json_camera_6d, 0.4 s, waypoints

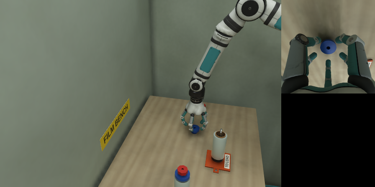R 290 165 1298, 6 86 51, 10 50 -86, 73, tips 0 -44 146, 43 -14 147, 27 36 147, -26 37 147, -42 -14 146. Base. Camera 1675, -6 -86 -51
{"arm": {"position": [0.290, 0.165, 1.298], "rotation": [0.993, -0.102, 0.056, 0.100, 0.503, -0.859], "gripper": 0.073, "thumb": [0.000, -0.044, 0.146], "index": [0.043, -0.014, 0.147], "middle": [0.027, 0.036, 0.147], "ring": [-0.026, 0.037, 0.147], "little": [-0.042, -0.014, 0.146]}, "base": [0.000, 0.000, 0.000]}

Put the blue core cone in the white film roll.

{"arm": {"position": [0.291, 0.185, 1.310], "rotation": [0.993, -0.101, 0.056, 0.100, 0.503, -0.858], "gripper": 0.067, "thumb": [0.000, -0.041, 0.146], "index": [0.039, -0.012, 0.146], "middle": [0.025, 0.034, 0.146], "ring": [-0.023, 0.032, 0.146], "little": [-0.039, -0.013, 0.146]}, "base": [0.000, 0.000, 0.000]}
